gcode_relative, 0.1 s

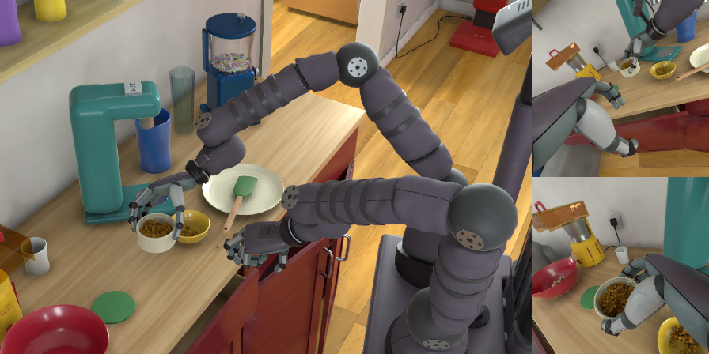R 693 -6 119, 4 75 -66, 100 -5 0, 81, tips 15 -5 140, 21 90 141, 4 91 141, -13 89 136, -27 88 121. L 435 72 156, 13 -15 -98, -99 -1 -13, 70, tips 15 0 139, 24 -84 140, 7 -84 140, -9 -32 70, -22 -32 63. Camera 217 1161 1246, 15 -78 -61, -97 -22 4

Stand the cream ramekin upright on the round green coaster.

T1 G91 G1 X6.4 Y16.8 Z-5.8 A-0.5 B0.1 C-1.3 S65.5
T2 G91 G1 X0.0 Y0.0 Z0.0 A0.0 B0.0 C0.0 S69.5
